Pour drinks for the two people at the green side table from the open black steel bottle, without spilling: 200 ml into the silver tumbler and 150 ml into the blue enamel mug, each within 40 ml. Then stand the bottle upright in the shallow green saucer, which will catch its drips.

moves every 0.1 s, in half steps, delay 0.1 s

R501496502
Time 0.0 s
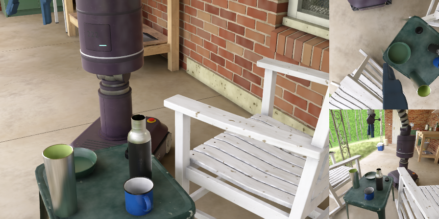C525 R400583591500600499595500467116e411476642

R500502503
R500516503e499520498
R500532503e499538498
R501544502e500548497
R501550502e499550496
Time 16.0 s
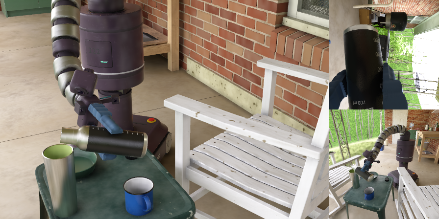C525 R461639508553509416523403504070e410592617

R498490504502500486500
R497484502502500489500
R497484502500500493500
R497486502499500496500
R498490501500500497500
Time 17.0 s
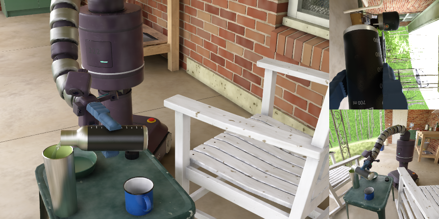C525 R460636508554504416511401502070e408594618

hold
R501490502
R501492502499500498500
R498492501500500497500
R497492502
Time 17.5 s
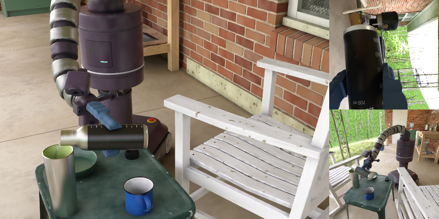C525 R460636508554503416509400502070e408594618

R500490503
R500492503499500498500
R500492503
R498492501500500497500
hold
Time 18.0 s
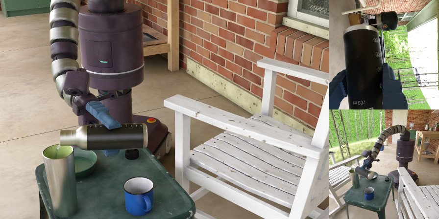C525 R460635508554503416507400502070e408594618

R500492503499500498500
R500490503
R498490501500500497500
hold
hold
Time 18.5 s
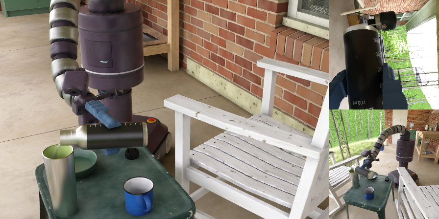C525 R459634508554502416505400501070e408594618

R500492503499500498500
hold
R498492501500500497500
R498492501
R500492503
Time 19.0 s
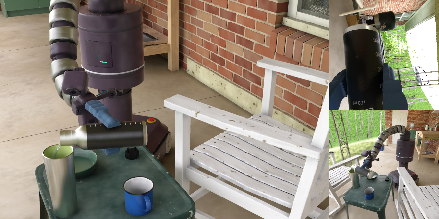C525 R459634508554501416504400501070e408594618

R500492503
R498492501499500498500
R501496502500500500500
R502502503499500506500
R504508502498500511500
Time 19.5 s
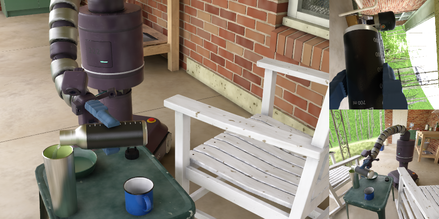C525 R459634508554502416505400501070e408594618

R504516502497500517500
R507520503496500522500
R508522504496500525500
R505520504497500527500
R505518504497500524500
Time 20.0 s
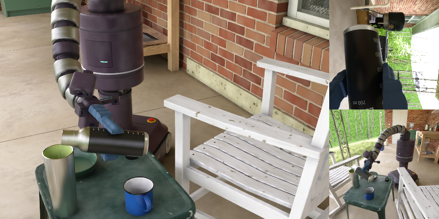C525 R461640508553509416524403504070e409594618

R526516509504498517500
R552518514510498510500
R572522518513496508500
R581526521517494507500
R585528523519494509500
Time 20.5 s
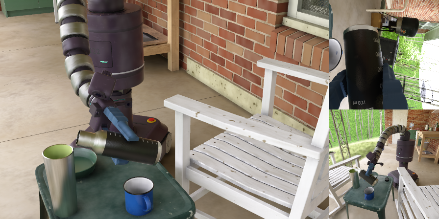C525 R473648511553522419537407498070e417591617

R587530522517496510500
R585534523517496507500
R583538524520494503500
R581538524520494500500
R574538521520496500500
